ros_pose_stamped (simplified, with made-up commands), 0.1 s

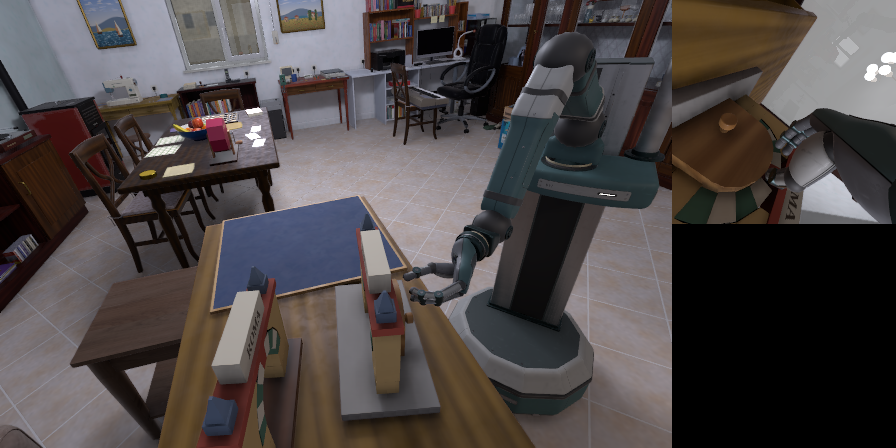R 739 -179 150, 65 -75 -7, 76 65 1, 32, tips 15 24 124, 24 71 125, 7 70 126. Base. Camera 1178 2 589, -66 -53 -53, -58 81 -9
pose: {position: {x: 0.7390, y: -0.1791, z: 0.1500}, orientation: {x: 0.306, y: 0.665, z: -0.282, w: 0.620}}
gripper: {position: 0.0315}
thumb: {thumb_x: 0.0151, thumb_y: 0.0238, thumb_z: 0.1242}
index: {index_x: 0.0235, index_y: 0.0705, index_z: 0.1252}
middle: {middle_x: 0.0066, middle_y: 0.0702, middle_z: 0.1255}
base: {forward: 0.0000, left: 0.0000, turn_left: 0.000}

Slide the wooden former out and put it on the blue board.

pose: {position: {x: 0.7382, y: -0.1787, z: 0.1630}, orientation: {x: 0.302, y: 0.657, z: -0.287, w: 0.628}}
gripper: {position: 0.0319}
thumb: {thumb_x: 0.0152, thumb_y: 0.0235, thumb_z: 0.1242}
index: {index_x: 0.0235, index_y: 0.0708, index_z: 0.1254}
middle: {middle_x: 0.0066, middle_y: 0.0700, middle_z: 0.1258}
base: {forward: -0.0001, left: 0.0000, turn_left: 0.000}
